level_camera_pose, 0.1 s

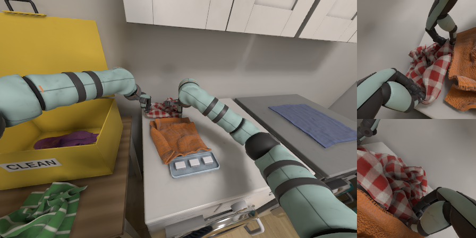R 34 360 478, 0 100 0, -7 0 100, 5, tips 13 31 104, 18 48 105, 4 51 105. L -126 334 455, 0 100 -1, -36 -1 -93, 0, tips 11 -43 101, 18 -43 104, 5 -44 104. Base. Head -15 22. Camera 472, 5 63 78, 100 -8 0
R508590370500600500493500600005t500500500i500500500m500500500 L469583364500600499464499407000t500500500i500500500m500500500 B500500500 E500500

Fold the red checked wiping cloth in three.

R508590369500600500493500600000t504528484i499481491m500489495 Lt505479487i498518490m499509496
